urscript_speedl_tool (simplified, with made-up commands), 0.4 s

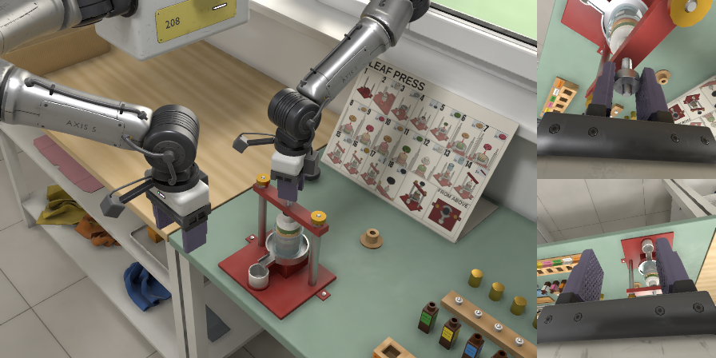R -124 668 700, 0 100 0, -68 0 73, 60. L 59 772 929, 1 100 0, 36 0 93, 26. Base. Camera 994, 1 63 78, 100 -2 0

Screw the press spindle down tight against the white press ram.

right: speedl(in_tool([0.000, 0.000, 0.000, 0.00, 0.00, 0.00]), a=5)
right: rq_move(91)
left: speedl(in_tool([0.001, 0.001, 0.000, 0.00, 0.00, 1.20]), a=5)
left: rq_move(255)
set_base([0.000, 0.000, 0.000])
